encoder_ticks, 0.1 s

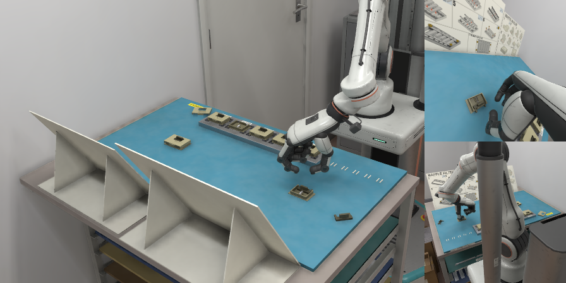R joints -22 13 118 -67 63 94, 574 65 51, 1 -3 -100, 54 -84 3, 13, tips 24 42 155, 25 91 157, 9 62 105, -14 57 94, -31 55 85. Torso joints 427. Base. Camera 1662 766 904, -62 -60 -50, -66 74 -7
1795,2194,3386,1291,2765,3121,13,24,42,155,25,91,157,9,62,105,-14,57,94,-31,55,85,427,0,0,2048

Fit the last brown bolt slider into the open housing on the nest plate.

1741,2252,3308,1303,2764,3094,13,24,42,155,25,91,157,9,61,105,-14,57,93,-30,55,84,427,0,0,2048
